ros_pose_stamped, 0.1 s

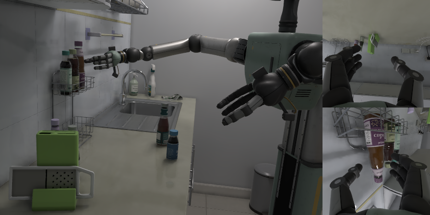R 758 -430 365, 88 46 -14, -46 89 1, 68, tips 0 -44 145, 23 43 147, 0 42 147, -23 42 146. L 449 379 323, 70 -32 -64, 41 91 0, 72, tips 0 46 145, 23 -45 147, 0 -44 147, -23 -44 147. Base. Camera 797 1054 502, -25 -94 -22, -97 24 6
right_pose: {position: {x: 0.7582, y: -0.4305, z: 0.3650}, orientation: {x: -0.177, y: 0.735, z: 0.159, w: 0.635}}
right_gripper: {position: 0.0676}
right_thumb: {thumb_x: 0.0000, thumb_y: -0.0436, thumb_z: 0.1452}
right_index: {index_x: 0.0230, index_y: 0.0426, index_z: 0.1466}
right_middle: {middle_x: 0.0000, middle_y: 0.0417, middle_z: 0.1467}
right_ring: {ring_x: -0.0230, ring_y: 0.0416, ring_z: 0.1461}
left_pose: {position: {x: 0.4491, y: 0.3790, z: 0.3235}, orientation: {x: 0.192, y: 0.885, z: -0.088, w: 0.414}}
left_gripper: {position: 0.0721}
left_thumb: {thumb_x: 0.0000, thumb_y: 0.0461, thumb_z: 0.1448}
left_index: {index_x: 0.0230, index_y: -0.0446, index_z: 0.1467}
left_middle: {middle_x: 0.0000, middle_y: -0.0437, middle_z: 0.1467}
left_ring: {ring_x: -0.0230, ring_y: -0.0437, ring_z: 0.1468}
base: {forward: 0.0000, left: 0.0000, turn_left: 0.000}

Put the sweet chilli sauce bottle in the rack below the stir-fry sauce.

right_pose: {position: {x: 0.7544, y: -0.4328, z: 0.3649}, orientation: {x: -0.178, y: 0.736, z: 0.159, w: 0.634}}
right_gripper: {position: 0.0680}
right_thumb: {thumb_x: 0.0000, thumb_y: -0.0435, thumb_z: 0.1453}
right_index: {index_x: 0.0230, index_y: 0.0431, index_z: 0.1466}
right_middle: {middle_x: 0.0000, middle_y: 0.0413, middle_z: 0.1468}
right_ring: {ring_x: -0.0230, ring_y: 0.0420, ring_z: 0.1461}
left_pose: {position: {x: 0.4497, y: 0.3792, z: 0.3232}, orientation: {x: 0.192, y: 0.886, z: -0.088, w: 0.414}}
left_gripper: {position: 0.0726}
left_thumb: {thumb_x: 0.0000, thumb_y: 0.0460, thumb_z: 0.1448}
left_index: {index_x: 0.0230, index_y: -0.0450, index_z: 0.1462}
left_middle: {middle_x: 0.0000, middle_y: -0.0440, middle_z: 0.1467}
left_ring: {ring_x: -0.0230, ring_y: -0.0445, ring_z: 0.1468}
